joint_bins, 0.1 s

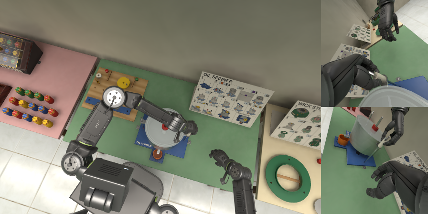R joints 79 88 -88 113 112 -53 -45, 424 -330 968, 0 0 -100, 49 87 0, 28, tips 13 19 104, 18 60 106, 3 60 105, -11 60 102, -23 62 92. L joints 110 5 -115 96 82 -36 45, 475 -145 1010, 1 0 -100, -56 83 0, 13, tips 12 -25 104, 20 -51 105, 5 -50 106, -8 -36 47, -18 -35 43. Torso joints 737. Base. Camera 159 -106 2055, 33 15 -93, 50 -86 3

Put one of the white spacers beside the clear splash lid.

128 128 128 128 128 128 128 89 128 128 128 128 128 128 128 128 128 128 128 128 128 128 128 128 128 129 128 129 127 127 44 128 129 128 128 127 128 128 127 128 128 128 128 128 128 128 128 128 128 128
